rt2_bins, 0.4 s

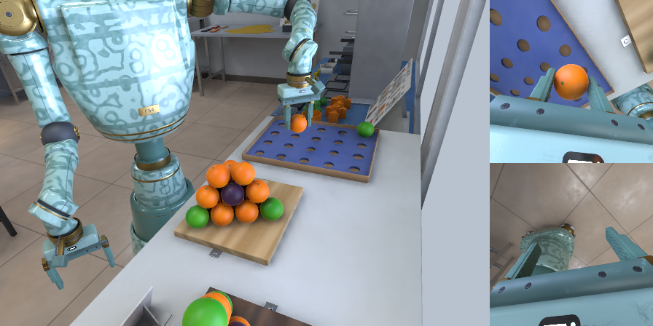R 360 -282 767, 0 0 -100, 0 -100 0, 110. L 357 373 987, 0 1 -100, -28 -96 -1, 53. Base. Camera 1024 -159 1385, -75 39 -53, 49 87 -6

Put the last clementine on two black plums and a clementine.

0 128 128 128 128 128 128 0 144 52 137 129 128 121 137 128 128 128
